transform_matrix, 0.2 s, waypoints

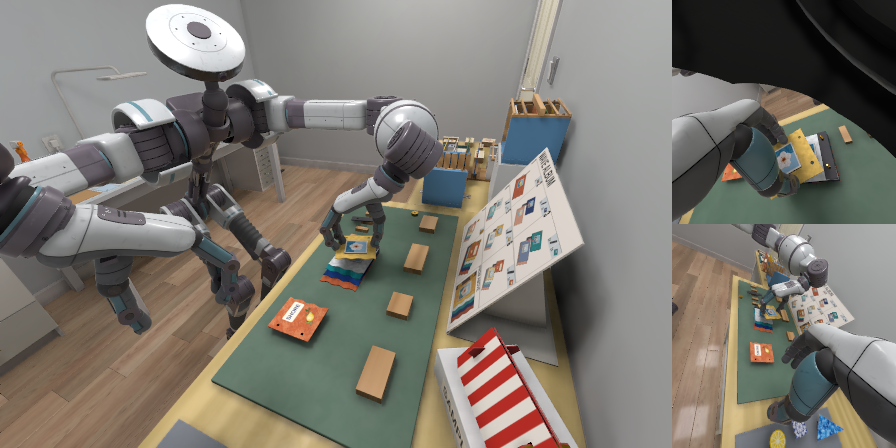R 697 -453 223, -1 0 -100, 34 94 -1, 77, tips 21 9 153, 30 107 155, 6 107 154. L 713 -64 92, 1 -1 -100, 88 47 0, 64, tips 22 -16 153, 30 -94 154, 5 -106 155. Camera 1048 -542 506, -54 65 -53, 80 60 -7
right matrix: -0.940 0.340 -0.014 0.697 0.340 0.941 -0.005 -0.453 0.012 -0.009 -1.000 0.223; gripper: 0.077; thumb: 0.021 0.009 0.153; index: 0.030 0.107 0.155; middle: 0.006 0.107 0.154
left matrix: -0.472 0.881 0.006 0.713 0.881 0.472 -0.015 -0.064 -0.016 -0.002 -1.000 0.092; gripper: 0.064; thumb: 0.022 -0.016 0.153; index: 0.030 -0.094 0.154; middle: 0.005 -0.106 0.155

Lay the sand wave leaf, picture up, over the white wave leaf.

right matrix: -0.940 0.340 -0.014 0.697 0.340 0.941 -0.004 -0.452 0.011 -0.009 -1.000 0.224; index: 0.030 0.106 0.155
left matrix: -0.312 0.950 -0.003 0.704 0.950 0.312 -0.005 -0.060 -0.004 -0.005 -1.000 0.087; gripper: 0.049; thumb: 0.022 -0.027 0.152; index: 0.030 -0.092 0.154; middle: 0.006 -0.099 0.154
